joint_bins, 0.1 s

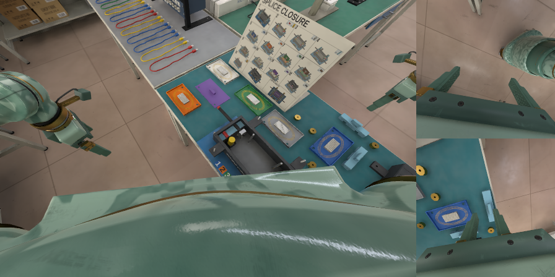R joints 32 77 -24 64 112 -104 -15, 380 -668 130, 1 0 -100, 46 -89 0, 33. L joints 50 79 -55 132 110 -105 35, 334 334 146, 0 -1 -100, -76 -65 0, 110. Torso joints 345. Base. Camera 122 -6 557, 40 -4 -92, -10 -99 0

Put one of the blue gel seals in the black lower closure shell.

123 129 129 125 128 134 122 77 128 128 128 128 128 128 128 255 128 128 128 128
